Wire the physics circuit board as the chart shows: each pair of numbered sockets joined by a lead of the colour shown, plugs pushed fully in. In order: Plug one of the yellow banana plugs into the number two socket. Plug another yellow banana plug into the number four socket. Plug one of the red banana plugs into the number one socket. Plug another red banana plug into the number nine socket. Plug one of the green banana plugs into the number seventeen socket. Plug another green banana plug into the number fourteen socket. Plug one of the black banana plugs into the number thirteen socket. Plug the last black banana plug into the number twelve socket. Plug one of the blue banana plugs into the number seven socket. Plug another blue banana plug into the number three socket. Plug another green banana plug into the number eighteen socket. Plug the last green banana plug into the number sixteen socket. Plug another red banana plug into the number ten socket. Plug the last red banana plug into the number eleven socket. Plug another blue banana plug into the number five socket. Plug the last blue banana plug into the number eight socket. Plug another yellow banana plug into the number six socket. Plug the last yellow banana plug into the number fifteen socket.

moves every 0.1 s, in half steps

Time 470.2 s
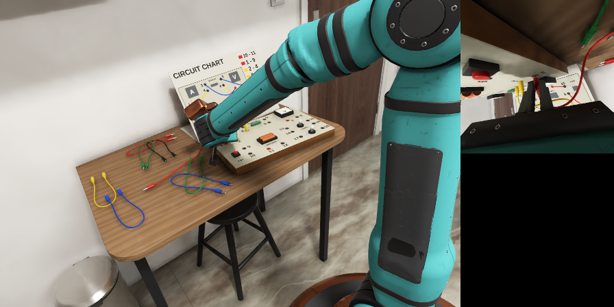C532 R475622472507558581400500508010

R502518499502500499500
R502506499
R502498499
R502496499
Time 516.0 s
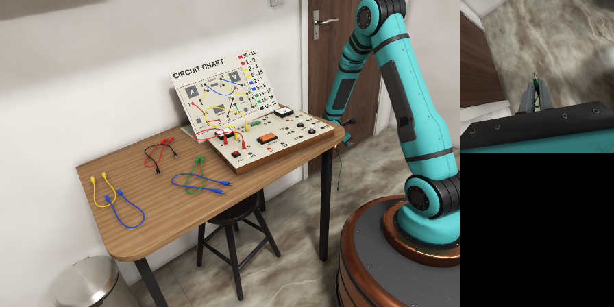C532 R629714578552582526533509406010

R482332472499554507500
R481334468498554509500
R481334466497554508500
R483334465498554508500
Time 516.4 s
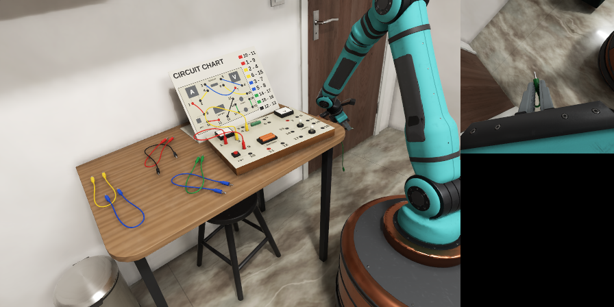C532 R626687573553584509503510400010

R481334465498554508500
R481332465499554508500
R481332465498554508500
R481334465498552508500
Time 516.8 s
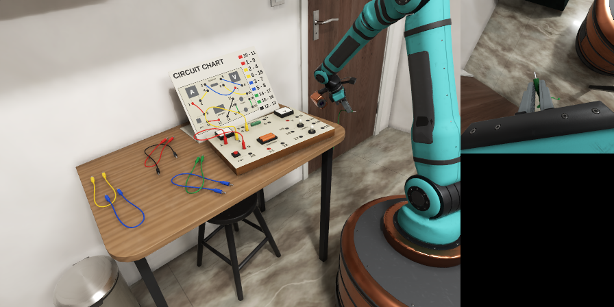C532 R622656567549587491468508406010

R481334465497552506500
R478334462498550506500
R476334458498550506500
R472338450499548506500
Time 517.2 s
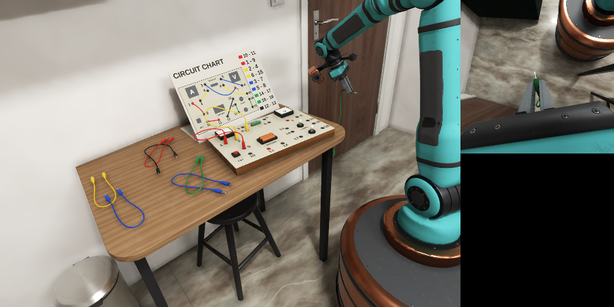C532 R619628561540589478442506419010

R466342441499546506500
R459348430497542507500
R454354418497540505500
R447364407498538505500
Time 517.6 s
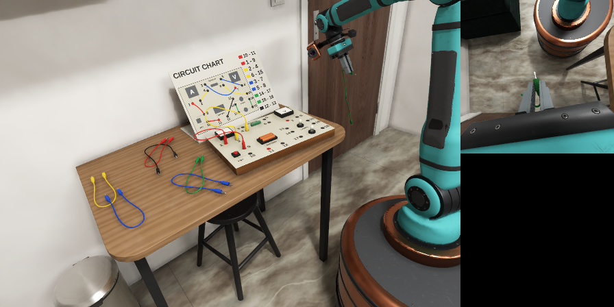C532 R612603550530590469423504436010

R443374399498536505500
R439384394498534505500
R438392395498530504500
R448410410498524504500
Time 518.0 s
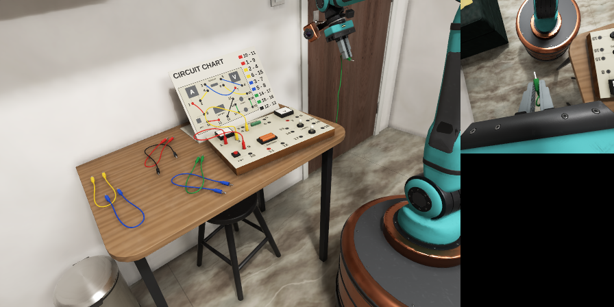C532 R602583533521591464412502452010

R458430429498516504500
R474456456498510501500
hold
hold
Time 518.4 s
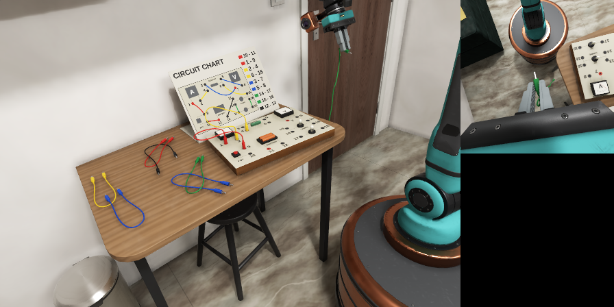C532 R597574524518591462409500459010

R500496497
hold
hold
hold
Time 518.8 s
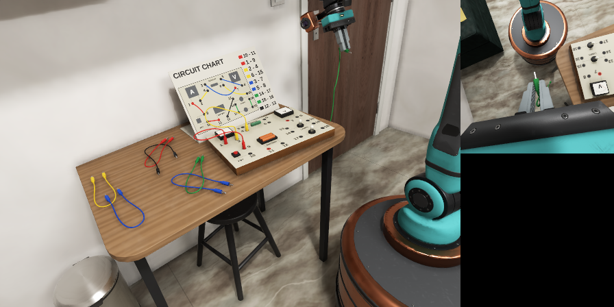C532 R597574523518591461409500459010

hold
hold
R502498496
hold
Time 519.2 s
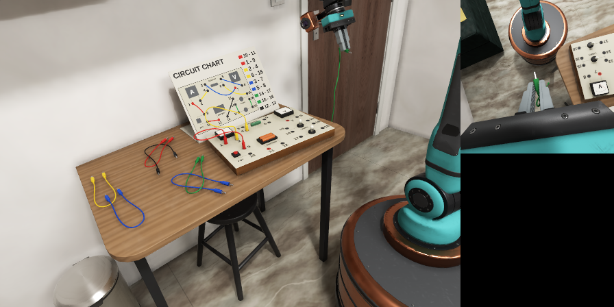C532 R597574523518591461409500459010

hold
R501498499
hold
hold
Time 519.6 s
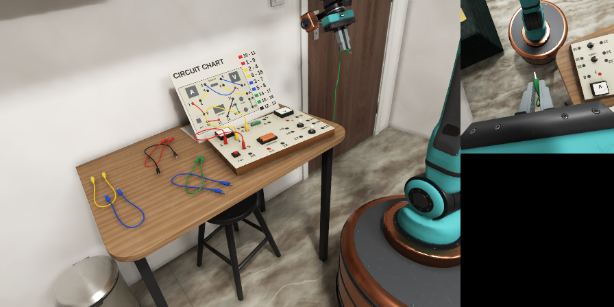C532 R597574523518591461409500459010

hold
hold
hold
hold
